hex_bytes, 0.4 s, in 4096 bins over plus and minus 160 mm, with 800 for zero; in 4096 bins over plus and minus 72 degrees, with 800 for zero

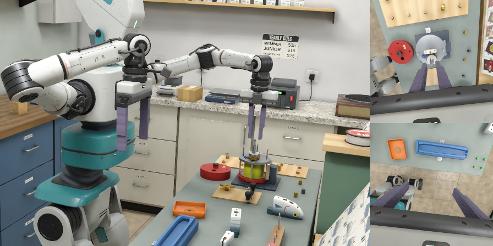R -120 383 1358, 0 100 0, -33 0 -94, 128. L 279 467 1810, 0 100 0, 95 0 -31, 25. Base. Camera 654, 1 23 97, 100 -5 0

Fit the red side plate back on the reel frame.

8008008008008008000008695FC7C2800800800BBD800800800
